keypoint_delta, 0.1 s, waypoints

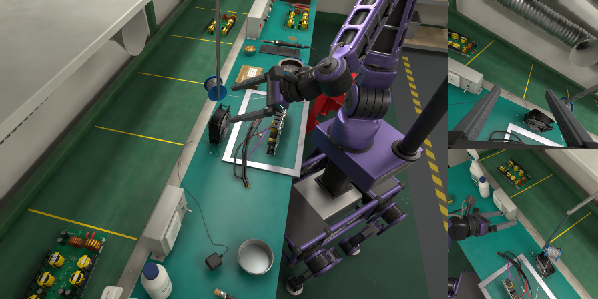R 31 479 576, -82 51 26, 5 -38 92, 80. Camera 840, 1 75 66, 100 -1 0

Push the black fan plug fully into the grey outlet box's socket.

R496504491504505501502503501
